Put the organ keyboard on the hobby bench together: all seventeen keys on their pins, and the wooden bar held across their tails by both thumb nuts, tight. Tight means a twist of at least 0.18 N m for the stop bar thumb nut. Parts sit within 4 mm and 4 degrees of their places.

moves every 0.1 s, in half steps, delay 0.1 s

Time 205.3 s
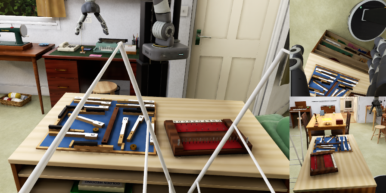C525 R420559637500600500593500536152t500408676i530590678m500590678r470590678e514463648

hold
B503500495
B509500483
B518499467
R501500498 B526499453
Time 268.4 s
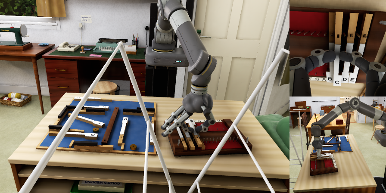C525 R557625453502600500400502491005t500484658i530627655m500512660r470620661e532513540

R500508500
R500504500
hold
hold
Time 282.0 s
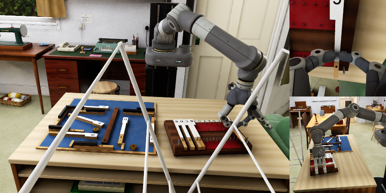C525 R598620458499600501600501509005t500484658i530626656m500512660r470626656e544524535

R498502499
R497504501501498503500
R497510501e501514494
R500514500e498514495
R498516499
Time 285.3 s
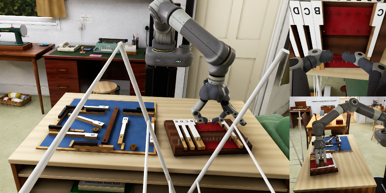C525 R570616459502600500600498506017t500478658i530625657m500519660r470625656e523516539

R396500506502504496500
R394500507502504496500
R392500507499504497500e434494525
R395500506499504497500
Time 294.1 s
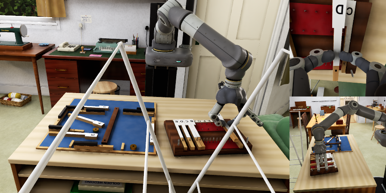C525 R591620461505600501599495510008t500482658i530626656m500513661r470626656e533520536

R500502500
R500504500
R498510499e496512494
R498514499
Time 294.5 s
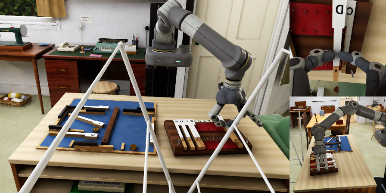C525 R591620460505600501599495510008t500482658i530626656m500513661r470626656e533520536

R500518500
R502518501
R502518501
R500516500
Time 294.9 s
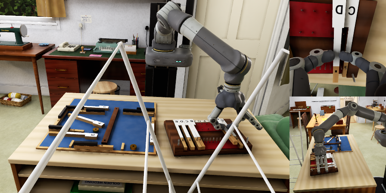C525 R591624460505600501599495510008t500482658i530626656m500513661r470626656e532522535

R500514500
R500510500
hold
hold
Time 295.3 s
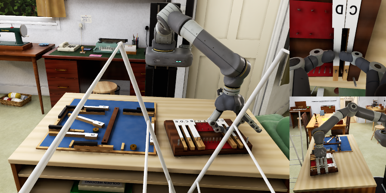C525 R591627460505600501599495510008t500482658i530626656m500513661r470626656e533524535

hold
Rt500503499m500495498
Rt500500499m500499500
Rt500498500m500502500
Rt500497500m500503500
Rt500495500m500506500
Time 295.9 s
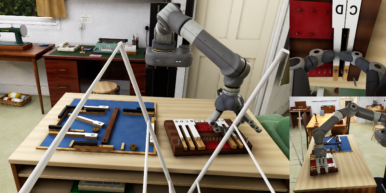C525 R591627460505600501599495510008t500482658i530626656m500513661r470626656e533524535

Rt500498500r500499501
Rm500504500
Rm500503500
R500496500
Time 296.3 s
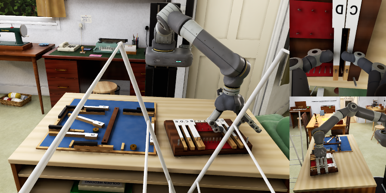C525 R591627460505600501599495510016t500478658i530626656m500518661r470625656e533524535

R497490501502502501500m500502500
R487476501502504501500i500499501
R471458500500508500500m500499500
R447454501499516502500
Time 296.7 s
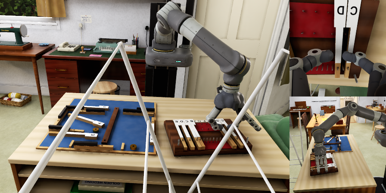C525 R589623460505600502600495508018t500479658i530626656m500520661r470625657e532523535

R420466502501524503500
R405484502501528503500e444474519
R397494500501532503500e444478519
R394498501500532504500e447480520
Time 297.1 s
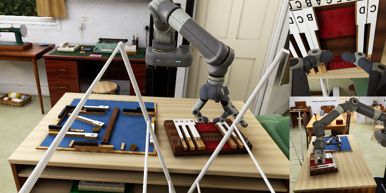C525 R571617461503600500599497489017t500479658i530625657m500519661r470625657e522515540

R394500501500532504500
R396502502500532504500
R395500499498532504500
R394498501498532504500
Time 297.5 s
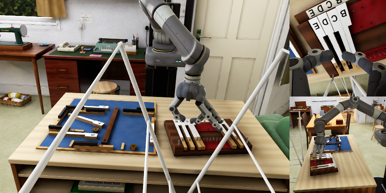C525 R547617461500600499593499464017t500479658i530625657m500519661r470625657e511510544

R394500501498532504500
R394500501498532504500e459494519
R396500502498532504500e460498517
R396500502498530504500e467498516
